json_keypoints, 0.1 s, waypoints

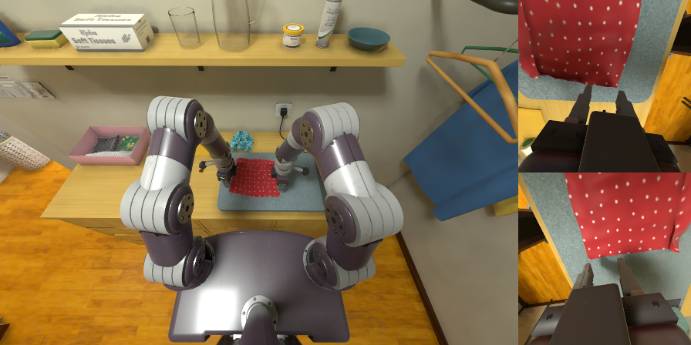R 399 -95 978, 2 0 -100, 100 0 2, 46. L 414 138 979, 1 -1 -100, -99 16 -2, 46. Base. Head 0 57. Camera 12 0 1675, 54 0 -84, 0 -100 0
{"right": {"points": [396.6, -95.3, 1097.7, 365.5, -95.2, 977.2, 431.7, -95.4, 978.3]}, "left": {"points": [412.0, 139.1, 1098.6, 381.0, 143.3, 978.0, 446.4, 132.7, 979.1]}, "base": [0.0, 0.0, 0.000], "head": [0.001, 1.000]}

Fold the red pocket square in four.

{"right": {"points": [373.0, -88.1, 1085.6, 340.7, -88.3, 965.3, 407.0, -87.9, 965.8]}, "left": {"points": [396.0, 137.1, 1085.9, 364.6, 141.4, 965.6, 429.9, 130.4, 966.3]}, "base": [-0.4, 0.0, 0.000], "head": [0.003, 0.997]}
